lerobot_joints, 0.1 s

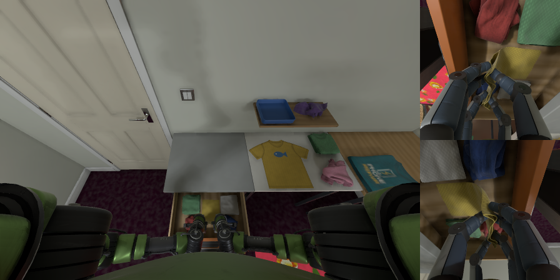R joints -85 -31 101 -46 -66 -75, 171 -38 795, 3 14 -99, -100 -1 -3, 0, tips 0 -6 147, 12 6 148, -12 6 148. L joints -86 -30 101 -46 -68 -73, 170 39 795, 4 -14 -99, 100 2 3, 0, tips 0 6 147, 12 -7 148, -12 -5 148. Torso joints 765. Base. Head 0 55. Camera 103 0 1760, 57 0 -82, 0 -100 0
{"right_j1.pos": -85.1, "right_j2.pos": -30.6, "right_j3.pos": 100.8, "right_j4.pos": -45.9, "right_j5.pos": -65.9, "right_j6.pos": -74.5, "right_grip.pos": 0, "right_thumb_x.pos": 0.0, "right_thumb_y.pos": -6.3, "right_thumb_z.pos": 146.6, "right_index_x.pos": 11.5, "right_index_y.pos": 5.7, "right_index_z.pos": 147.9, "right_middle_x.pos": -11.5, "right_middle_y.pos": 5.8, "right_middle_z.pos": 147.8, "left_j1.pos": -86.0, "left_j2.pos": -30.3, "left_j3.pos": 100.6, "left_j4.pos": -45.7, "left_j5.pos": -67.8, "left_j6.pos": -73.1, "left_grip.pos": 0, "left_thumb_x.pos": 0.0, "left_thumb_y.pos": 6.5, "left_thumb_z.pos": 147.0, "left_index_x.pos": 11.5, "left_index_y.pos": -6.5, "left_index_z.pos": 148.2, "left_middle_x.pos": -11.5, "left_middle_y.pos": -5.4, "left_middle_z.pos": 147.7, "t1.pos": 764.7, "forward.pos": 0.0, "left.pos": 0.0, "turn_left.pos": 0.0, "pan.pos": -0.1, "tilt.pos": 55.0}

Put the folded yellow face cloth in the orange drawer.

{"right_j1.pos": -84.2, "right_j2.pos": -30.6, "right_j3.pos": 100.6, "right_j4.pos": -46.0, "right_j5.pos": -65.2, "right_j6.pos": -75.0, "right_grip.pos": 0, "right_thumb_x.pos": 0.0, "right_thumb_y.pos": 10.1, "right_thumb_z.pos": 138.2, "right_index_x.pos": 11.5, "right_index_y.pos": -7.6, "right_index_z.pos": 141.5, "right_middle_x.pos": -11.5, "right_middle_y.pos": -7.0, "right_middle_z.pos": 141.9, "left_j1.pos": -84.8, "left_j2.pos": -30.1, "left_j3.pos": 100.3, "left_j4.pos": -45.8, "left_j5.pos": -66.9, "left_j6.pos": -74.0, "left_grip.pos": 0, "left_thumb_x.pos": 0.0, "left_thumb_y.pos": -11.1, "left_thumb_z.pos": 138.3, "left_index_x.pos": 11.5, "left_index_y.pos": 7.4, "left_index_z.pos": 141.5, "left_middle_x.pos": -11.5, "left_middle_y.pos": 7.5, "left_middle_z.pos": 141.4, "t1.pos": 764.7, "forward.pos": -0.1, "left.pos": 0.0, "turn_left.pos": 0.0, "pan.pos": -0.1, "tilt.pos": 55.0}
